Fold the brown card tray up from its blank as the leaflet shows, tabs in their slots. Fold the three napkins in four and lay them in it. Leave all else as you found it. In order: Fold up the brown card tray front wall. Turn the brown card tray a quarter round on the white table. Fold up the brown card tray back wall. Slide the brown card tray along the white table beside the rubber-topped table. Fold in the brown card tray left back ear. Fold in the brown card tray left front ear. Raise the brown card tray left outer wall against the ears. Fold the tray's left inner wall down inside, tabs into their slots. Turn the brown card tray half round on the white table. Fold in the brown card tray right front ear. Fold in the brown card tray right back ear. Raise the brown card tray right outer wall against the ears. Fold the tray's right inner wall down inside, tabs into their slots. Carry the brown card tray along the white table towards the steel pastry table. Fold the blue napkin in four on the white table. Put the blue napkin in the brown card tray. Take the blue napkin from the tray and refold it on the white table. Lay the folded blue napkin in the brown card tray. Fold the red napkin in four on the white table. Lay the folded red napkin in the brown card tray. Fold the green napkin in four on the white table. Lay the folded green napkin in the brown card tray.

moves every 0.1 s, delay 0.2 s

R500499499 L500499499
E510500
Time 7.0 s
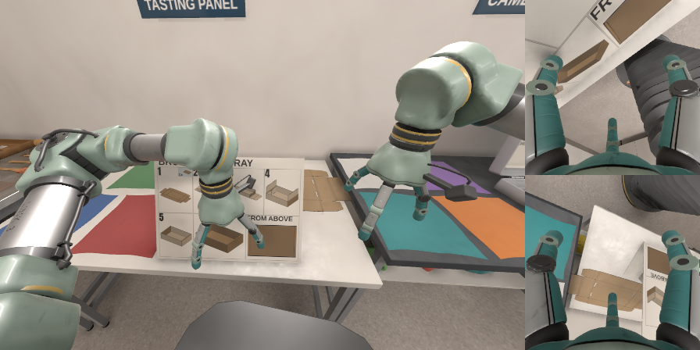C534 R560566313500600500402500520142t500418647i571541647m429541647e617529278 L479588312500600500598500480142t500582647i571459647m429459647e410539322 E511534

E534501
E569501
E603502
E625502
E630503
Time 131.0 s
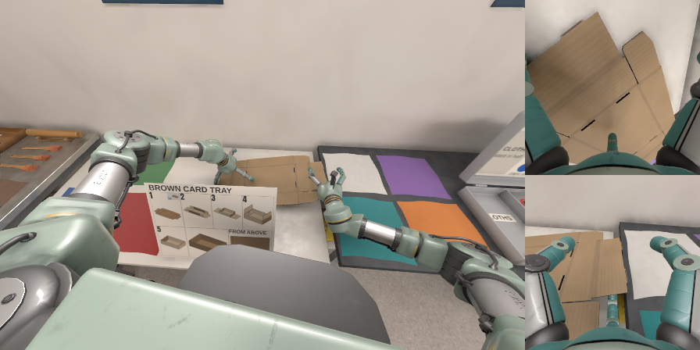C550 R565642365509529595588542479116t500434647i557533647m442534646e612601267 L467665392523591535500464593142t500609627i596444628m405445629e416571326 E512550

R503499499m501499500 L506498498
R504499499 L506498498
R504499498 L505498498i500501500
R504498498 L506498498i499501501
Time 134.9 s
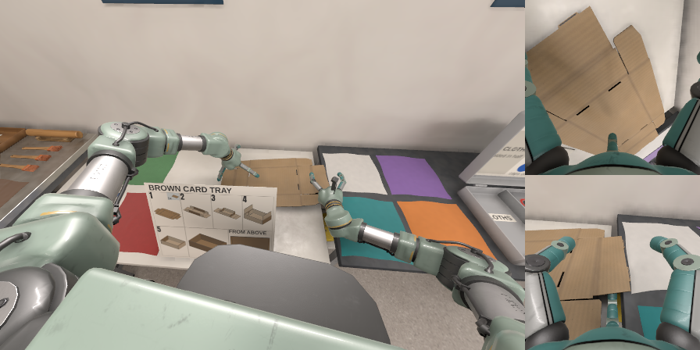C550 R568649364509529595588542479116t500434647i557533647m443533646e611603265 L472657392522592534499465594142t500609627i596444629m405445629e417566328 E512550

R496502492489501501500 L515499499501500504500
R496500489490501501500 L515499499500501504500
R496498487492500501500 L515500499500501505500
R496496484493500501500 L515500499500500505500
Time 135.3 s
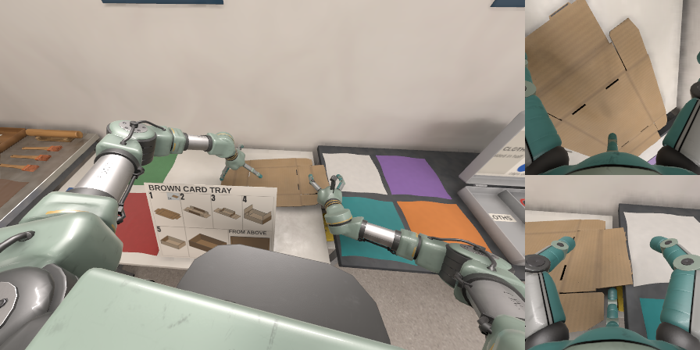C550 R567651362510539592588540473116t500434647i557533647m443533646e612602266 L476657392518592535500465594142t500609627i596444629m405445629e421566329 E512550

R497494483494500501500 L515500499501500505500
R496494482494500502500 L515499499501500504500
R495494482494500502500 L515499499501500504500e522499504
R493496481494500502500 L514499499501500504500
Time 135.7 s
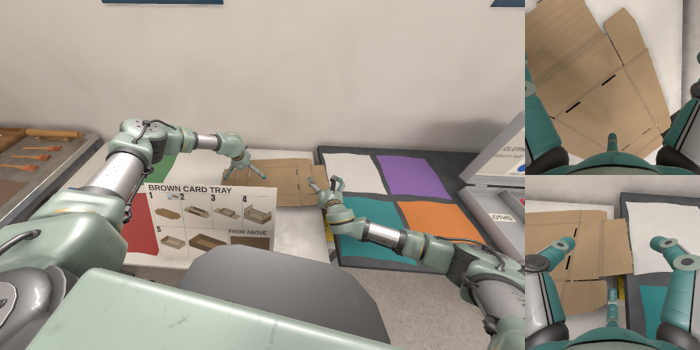C550 R566650357509547588587539470116t500434647i557533647m443533646e613600266 L481658392513593535503465593142t500609627i596444629m405445629e427566331 E512550

R493497480494501502500 L514500499501500505500
R492499479494501503500 L514500499500500505500
R491500479494500503500 L515500498500500505500
R489501480495500504500 L515500499500500505500
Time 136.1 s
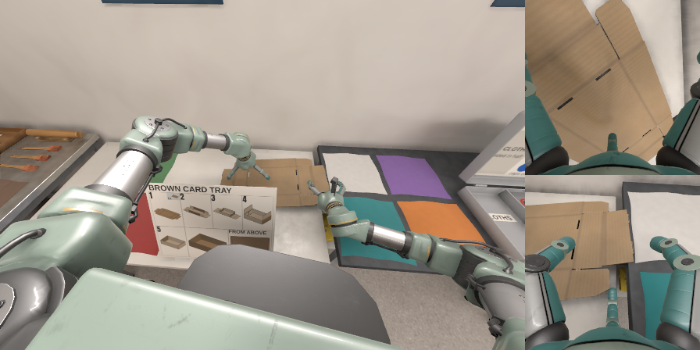C550 R564650351508553585586539467116t500434647i557533647m443533646e615599264 L486658392509593536505464593142t500609627i596444629m405445629e433566332 E512550

R487501482495500504500 L514500498501500504500
R484503486495500504500 L510499499
R482503490495500504500
R480504495495500504500
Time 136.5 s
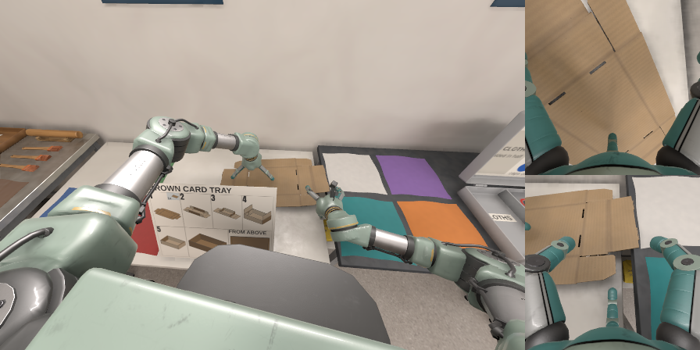C550 R560650345506558581584541465116t500434647i557533647m443533646e616600263 L490659392504593536507464593142t500609627i596444629m405445629e441566333 E512550

R478504498496500505500
R477505500496500505500
R477505500496500505500
R478505499496500505500
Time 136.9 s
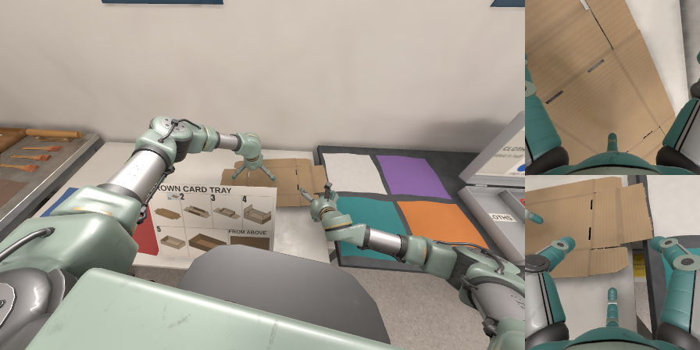C550 R555652343503562578582543462116t500434647i557533647m443533646e613601264 L491659393503593536507464593142t500609627i596444629m405445629e442566333 E512550

R479504499496499505500
R484503499
hold
hold
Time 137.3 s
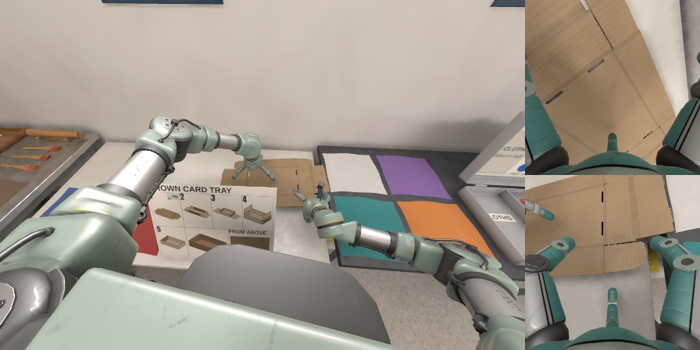C550 R547655343499566575580546461116t500434647i557533647m443533646e609603267 L491659393503593536507464593142t500609627i596444629m405445629e442566333 E512550

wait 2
R496501504 L500500498
R492504509500501499500 L499501498
R488507513 L499503498500500501500
R488507514 L499503499
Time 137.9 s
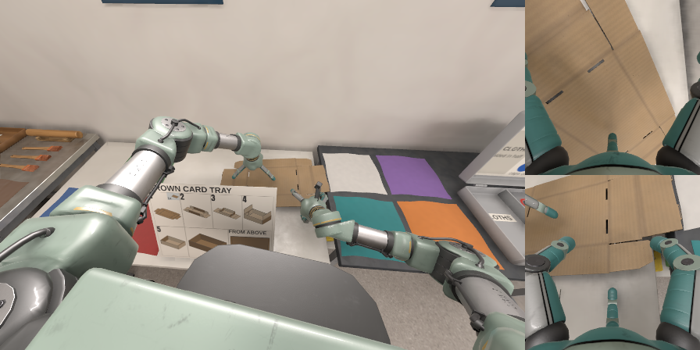C550 R545655344498567574579546461116t500434647i557533647m443533646e608604268 L491659393503593536507464593142t500609627i596444629m405445629e442566333 E512550

R492505514 L499502499
R496502514 L499502498
R498500513 L500502498
R499499513 L500502498
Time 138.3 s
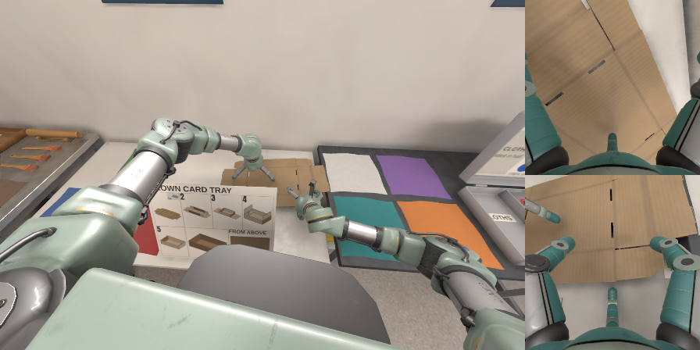C550 R542658348499567574579546460116t500434647i557533647m443533646e603605272 L491660392503593536507464593142t500609627i596444629m405445629e443567333 E512550

R500499514 L500502498
R500499513 L500502498
R500499509 L499501498499500500500
hold
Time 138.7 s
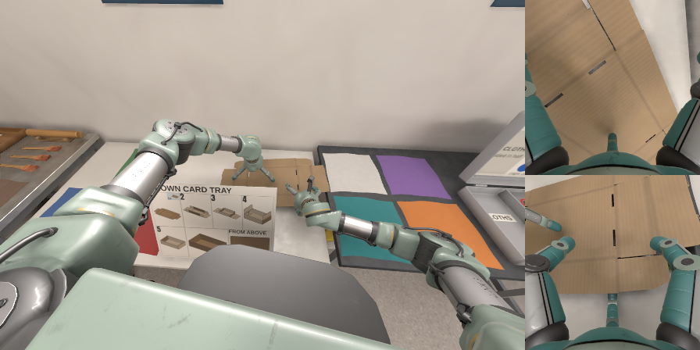C550 R541658353499567574579546460116t500434647i557533647m443533646e601604275 L491661392502593536507464593142t500609627i596444629m405445629e443568333 E512550

hold
R500498499 L500498498
hold
hold
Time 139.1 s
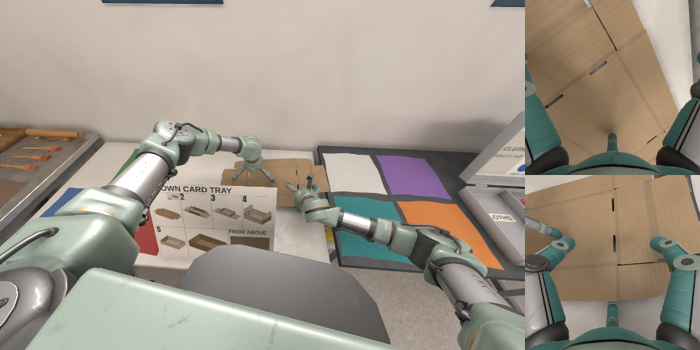C550 R541658356499567574579546460115t500434647i557533647m443533646e600604276 L491662392502594535507465593142t500609627i596444629m405445629e444569332 E512550

L500501499
L500503499
L500505498
L500505498501501500500
L500504498
L500505498
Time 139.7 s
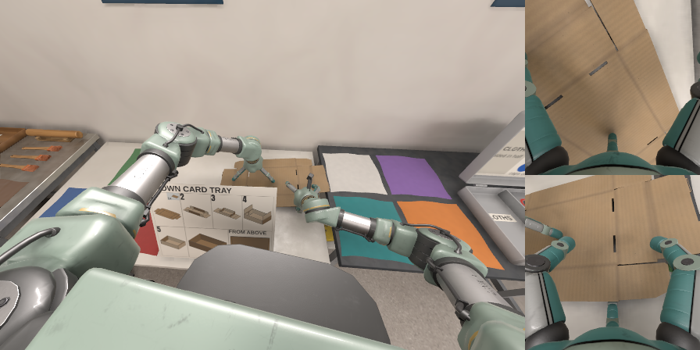C550 R541658356499567574579546460115t500434647i557533647m443533646e600604276 L491663392502594535507465593142t500609627i596444629m405445629e444570332 E512550

L500505499
L500506498
L500505499m499499499
L500505498
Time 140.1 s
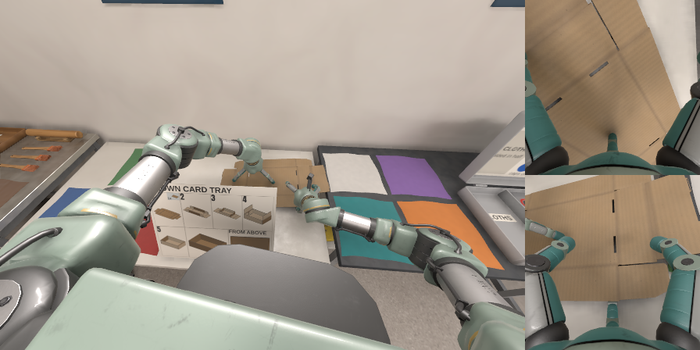C550 R541658356499567574579546460116t500434647i557533647m443533646e600604276 L491665392503593536508464593142t500609627i596444629m405446629e445571332 E512550

L500506499
L500506498
L500505498m500499500
hold
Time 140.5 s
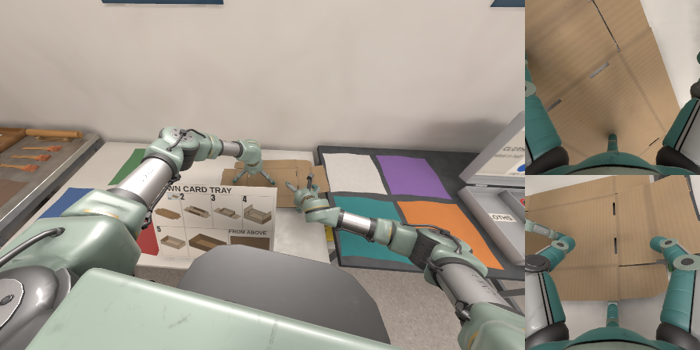C550 R541658356499567574579546460116t500434647i557533647m443533646e600604276 L491667393503593535508464593142t500609627i596444629m404445628e445573332 E512550

Rm500499501
Lm502499501
hold
Lm503499501
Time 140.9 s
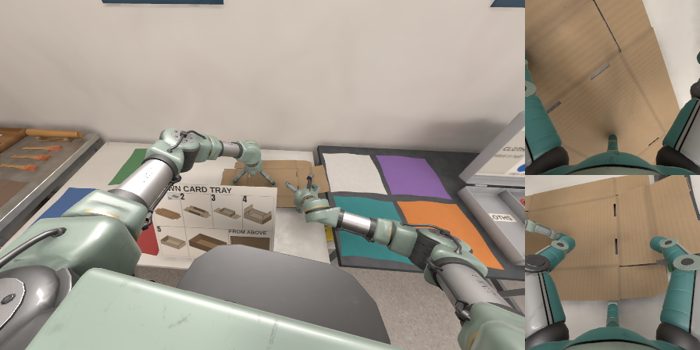C550 R541658356499567575580546460116t500434647i557533647m443534647e600604276 L491668393504594535507465593142t500609627i596444629m403445627e445574331 E512550

L500502498
Rm499499500 L500503499
L499504499
L498505499
hold
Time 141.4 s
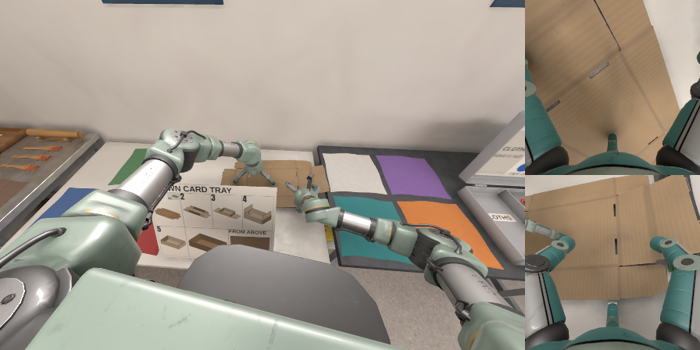C550 R541658356499567574579546460116t500434647i557533647m443533647e600604276 L492668393505594535507465593142t500609627i596444629m405445629e445574332 E512550

L498504499
hold
L498504499502499503500
Li500501500
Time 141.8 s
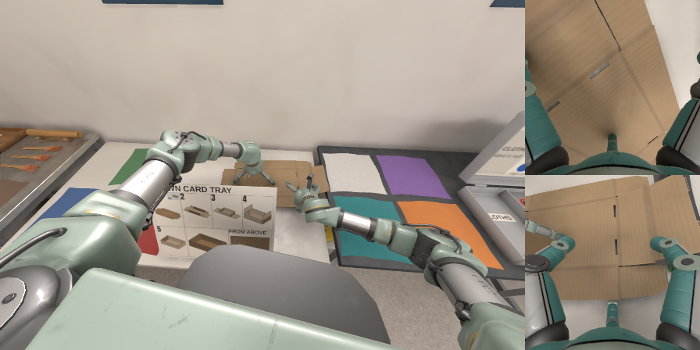C550 R541658356499567575580546460116t500434647i557533647m443533647e600604276 L492668393505594535507465593142t500609627i596444629m405445629e445574331 E512550

L499505500
Rm499499500
hold
hold
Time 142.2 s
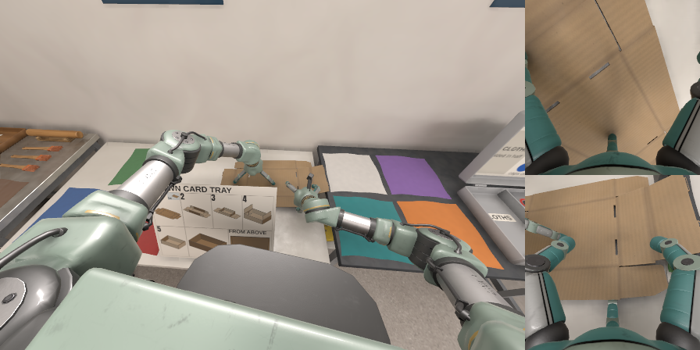C550 R541658356499567575580546460116t500434647i557533647m443533647e600604276 L492668393505594535507465593142t500609627i596445628m405445628e445575332 E512550

Lm501500501
Rm499498499
Lm501501501
hold
L499503498
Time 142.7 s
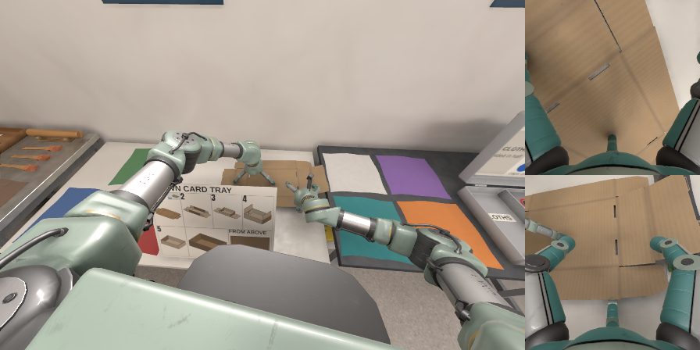C550 R541658356499567575580546460116t500434647i557533647m443533646e600604276 L492669393505594535507465593142t500609627i596445628m403444627e446575331 E512550

hold
Rm500498501 Lm502501502
Lm503501502
L499505499502500503500
L499506499502500504500
L499507500502500505500m503501502
L499507499502499506500i499499500
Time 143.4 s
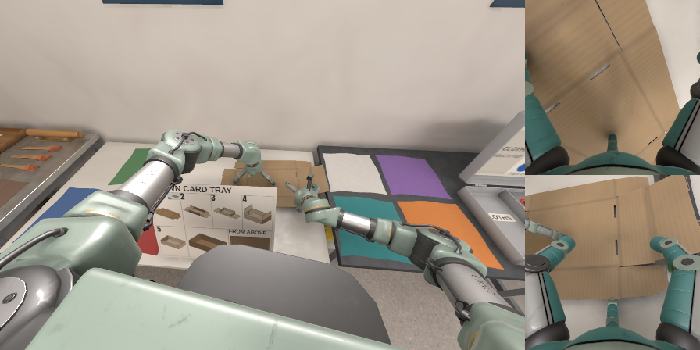C550 R541658356499567575580546460116t500434647i557533647m443533646e600604276 L492669393505594535507465593142t500609627i596445629m404445628e446575331 E512550

hold
L499507499503499506500
hold
Li501499499m504500502
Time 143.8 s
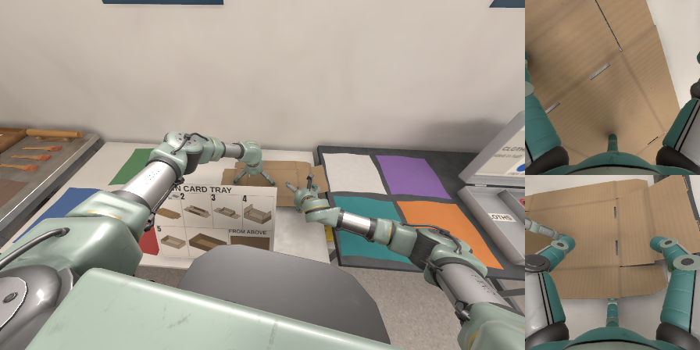C550 R541658356499566575580546460116t500434647i557533647m443533647e600604276 L492669393503594534508466594142t500609627i595445629m404445628e447576331 E512550

hold
hold
Lm504500502
hold
hold
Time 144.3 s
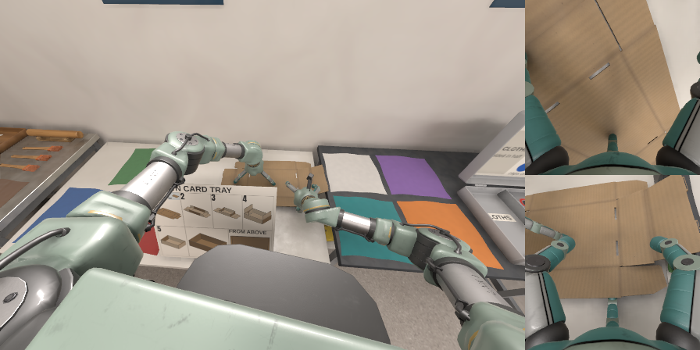C550 R541658356499566575580546460116t500434647i557533647m443533647e600604277 L492669394503594534508465593142t500609627i596445628m404445628e448576331 E512550

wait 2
R499497501
R499494502
R499491503 Lm504499502
R499489503
R499488503m503496501
R499488504499500501500m504495501
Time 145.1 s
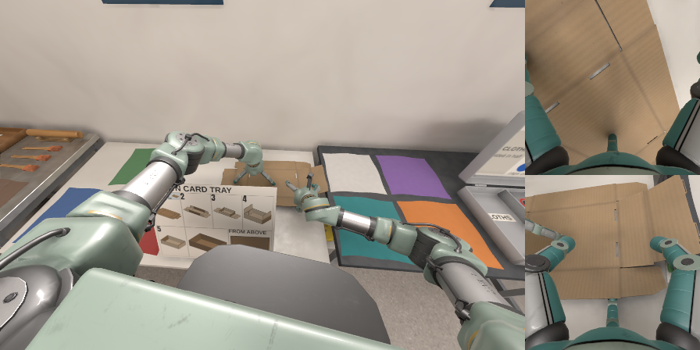C550 R541657357499566575580546460118t500434647i557533647m440535646e600603277 L492669394503594534508465594142t500609627i596445628m404445628e448576331 E512550

R500491505496500502500m505494501
R501493507492499503500m506493501
R501496508489499504500m507492501 L498507499i499500500
R501496509488499504500m508492501
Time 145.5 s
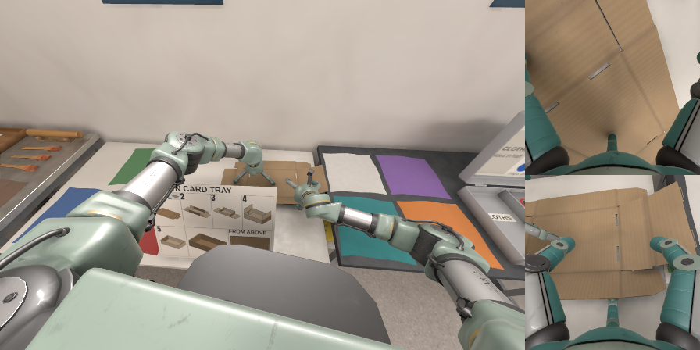C550 R541654358498568574579546460119t500434647i557533647m439536646e601602278 L492669394503594535507465594142t500609627i596445628m404444628e448576331 E512550

R501495508491499503500m508492501 Lm504500503
R500493508m509492501
R500491508m509491501 Li501499499
R500491508 Li502499498
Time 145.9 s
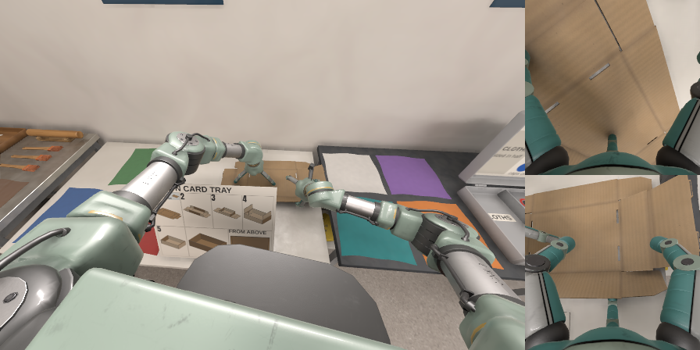C550 R542654361495575566578544456118t500434647i557533647m440535646e601596282 L492669394502594535507465594142t500609627i594445630m404444628e448576331 E512550

R500490509m509490501
R500491509m510490502 Li502500498m506500504
R500492510m510489502
R500493510m511489502 L498508497i503499498
